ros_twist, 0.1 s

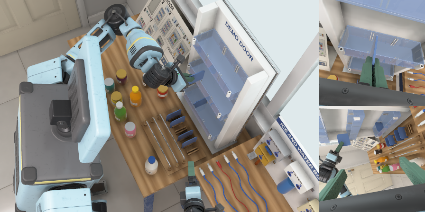R 474 -191 423, 19 87 -46, 6 -48 -88, 110. L 553 200 433, 73 22 -65, 29 -96 0, 3. Base. Camera 253 -499 1712, 11 42 -90, 98 -18 4

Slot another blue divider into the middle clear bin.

right_twist: {linear: {x: 0.000, y: 0.000, z: 0.000}, angular: {x: 0.00, y: 0.00, z: 0.00}}
right_gripper: {position: 0.110}
left_twist: {linear: {x: 0.183, y: 0.065, z: -0.006}, angular: {x: 0.00, y: 0.00, z: 0.00}}
left_gripper: {position: 0.000}
cmd_vel: {linear: {x: 0.000, y: 0.000}, angular: {z: 0.00}}
